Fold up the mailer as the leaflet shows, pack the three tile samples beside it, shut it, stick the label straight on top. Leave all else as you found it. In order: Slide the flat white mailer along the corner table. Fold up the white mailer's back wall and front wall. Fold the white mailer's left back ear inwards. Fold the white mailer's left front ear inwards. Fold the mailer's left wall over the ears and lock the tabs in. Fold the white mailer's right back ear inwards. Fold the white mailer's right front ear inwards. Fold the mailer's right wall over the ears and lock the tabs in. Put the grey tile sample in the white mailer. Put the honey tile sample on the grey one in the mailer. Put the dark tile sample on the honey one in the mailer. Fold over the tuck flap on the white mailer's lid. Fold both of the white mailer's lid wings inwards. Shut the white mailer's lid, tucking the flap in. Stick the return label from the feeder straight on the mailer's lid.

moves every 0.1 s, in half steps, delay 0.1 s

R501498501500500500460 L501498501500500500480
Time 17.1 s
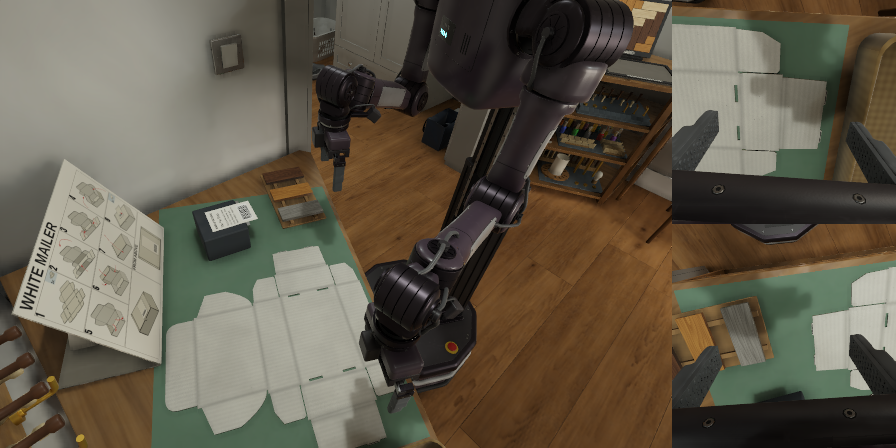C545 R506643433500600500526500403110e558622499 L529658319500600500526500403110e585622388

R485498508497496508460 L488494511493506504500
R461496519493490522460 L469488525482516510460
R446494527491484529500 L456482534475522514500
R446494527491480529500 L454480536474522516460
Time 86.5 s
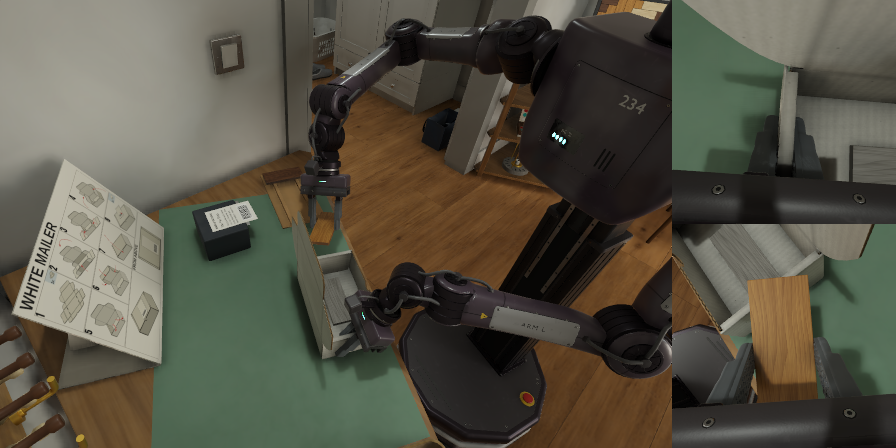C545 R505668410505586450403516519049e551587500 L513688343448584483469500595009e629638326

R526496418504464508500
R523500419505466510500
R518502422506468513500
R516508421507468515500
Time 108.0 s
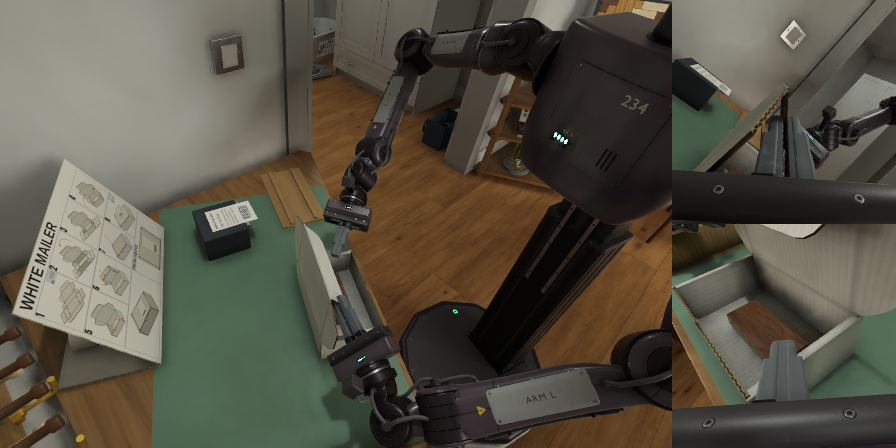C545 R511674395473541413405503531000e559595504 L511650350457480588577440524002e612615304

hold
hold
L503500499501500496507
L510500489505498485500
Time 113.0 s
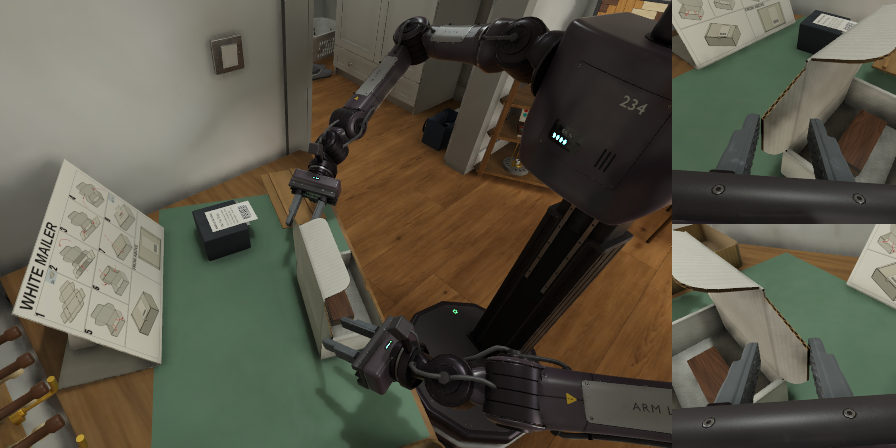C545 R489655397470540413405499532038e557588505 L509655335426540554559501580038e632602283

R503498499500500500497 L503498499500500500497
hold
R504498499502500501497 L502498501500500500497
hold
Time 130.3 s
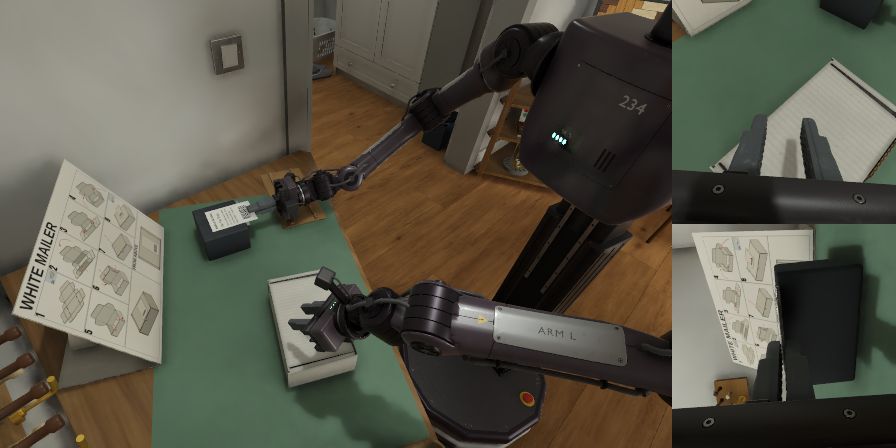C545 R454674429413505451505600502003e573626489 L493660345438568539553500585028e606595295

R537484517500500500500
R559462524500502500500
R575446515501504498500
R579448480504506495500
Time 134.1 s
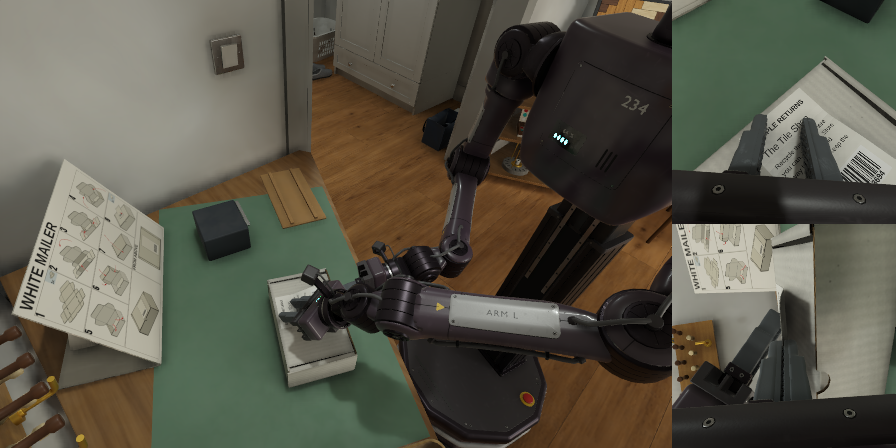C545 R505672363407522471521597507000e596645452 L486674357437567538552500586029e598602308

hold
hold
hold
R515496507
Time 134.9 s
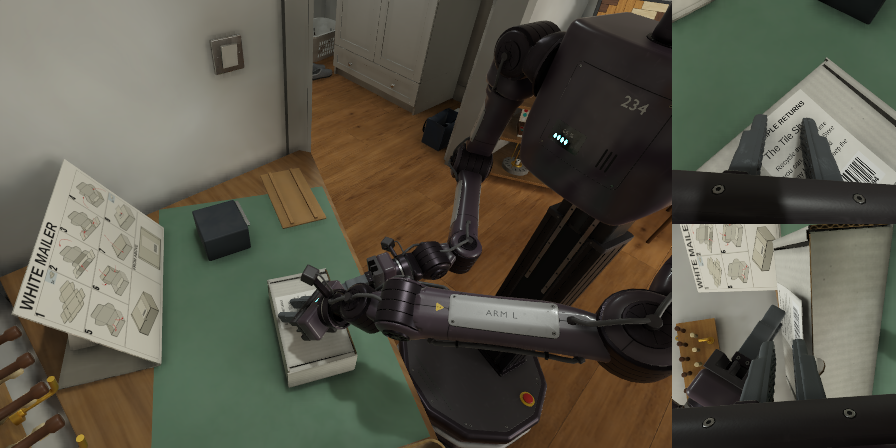C545 R510670365407523471522597507014e599645456 L486674357436567538552501586028e598602308

R525482563 L533516507
R522482567499502502536 L545516509
R524482567 L549516510
R519486551500500500500 L549518512
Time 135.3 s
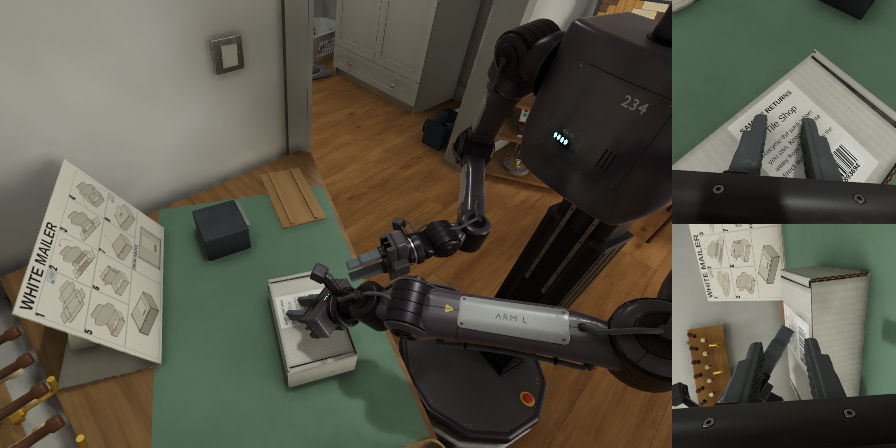C545 R518666379407523471522597507041e603642470 L491674359436567538552500586028e601603304

R509492524 L549516512
L547516510
L547514510
L544496500
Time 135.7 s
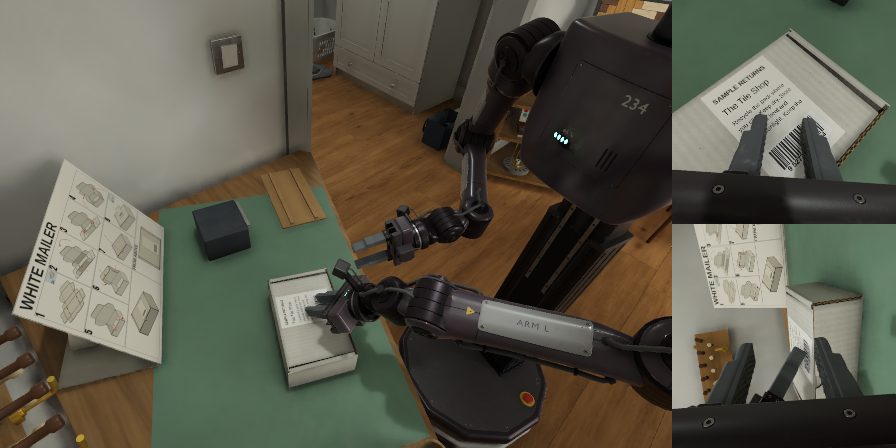C545 R521664386407523471522597507050e605639477 L500675362436567538552501586028e607604299

L538462481
L533436460501500498511
L540442440
L547454429500500500522
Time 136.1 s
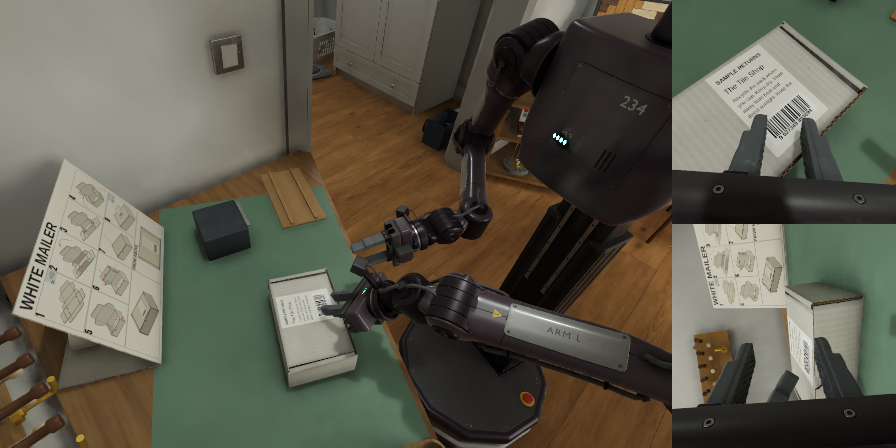C545 R520664386407523471522597507050e605640477 L508668358437568537551500586028e614601292

L547460425
L546462427500500500522
L546464427
L536470445
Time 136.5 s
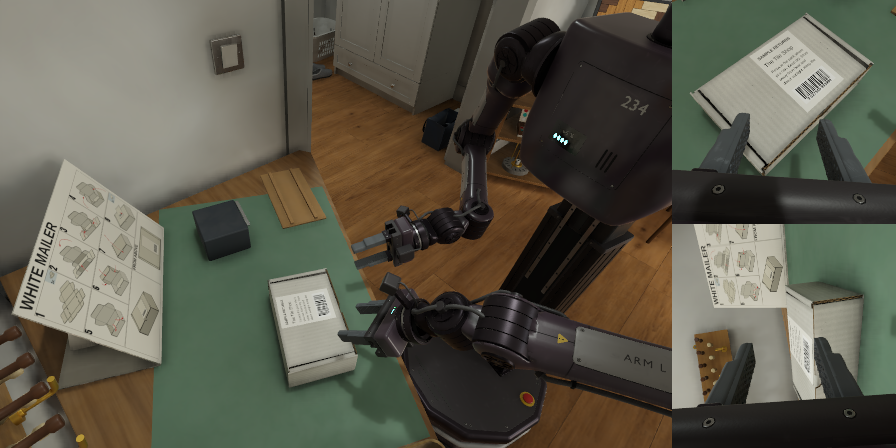C545 R521664386407523471522597507050e605639477 L518659341437568537551500586060e627594281

L518486477
hold
L499500504
hold
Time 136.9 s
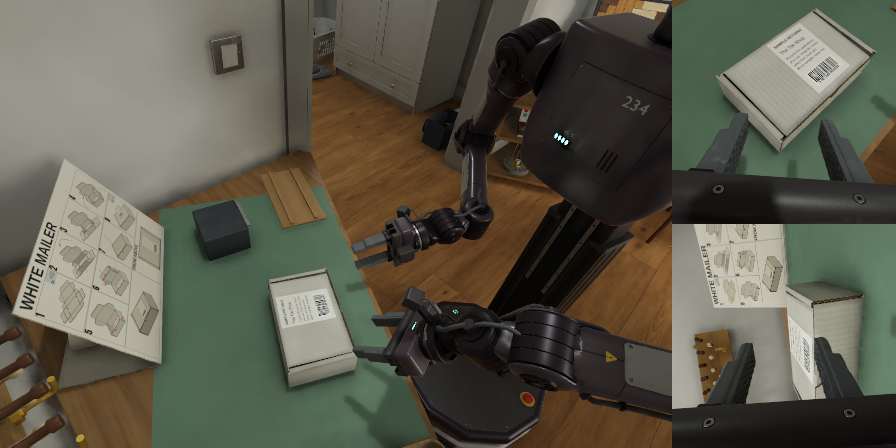C545 R521664386407523471522597507050e605639477 L523655334437568537551500586060e634591278

hold
hold
R503500503
L501500504
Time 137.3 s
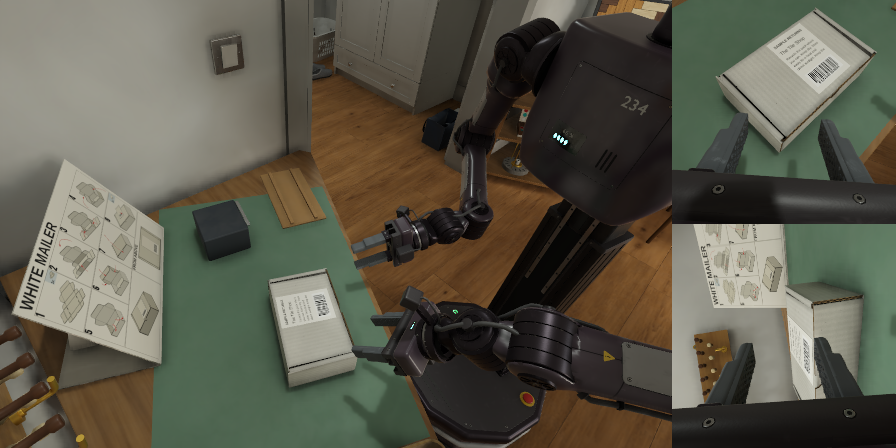C545 R521664386407523471522597507050e605639477 L523655334437568537551500586060e634591278

hold
hold
L502498501
hold
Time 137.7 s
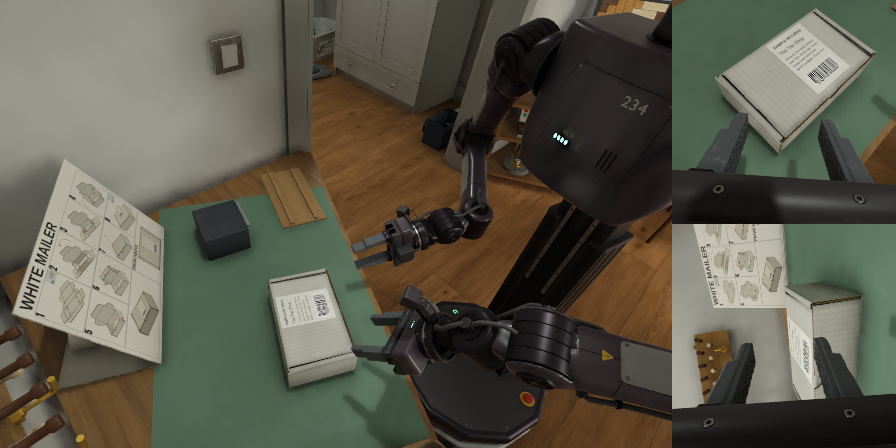C545 R521664386407523471522597507050e605639477 L523655334437568537551500586060e634591278

hold
hold
hold
hold
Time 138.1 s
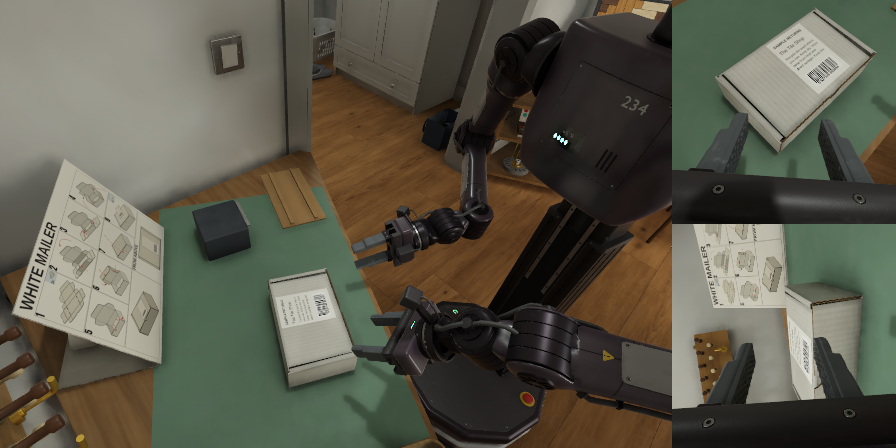C545 R521664386407523471522597507050e605639477 L523655334437568537551500586060e634591278

hold
hold
hold
hold
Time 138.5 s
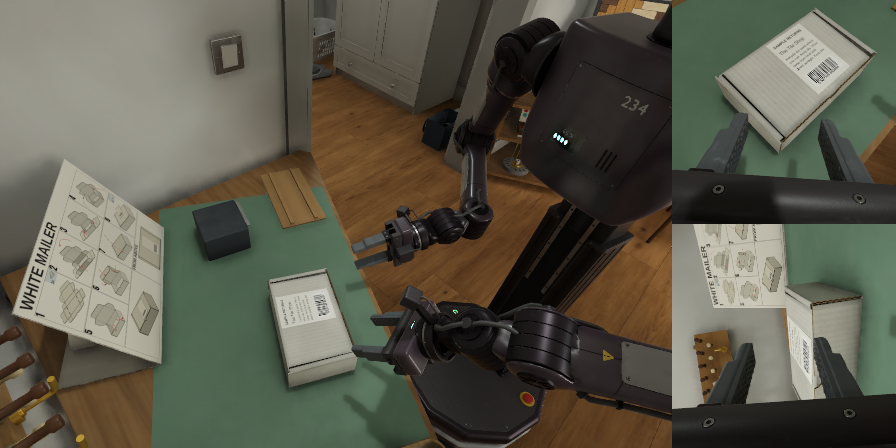C545 R521664386407523471522597507050e605639477 L523655334437568537551500586060e634591278

done
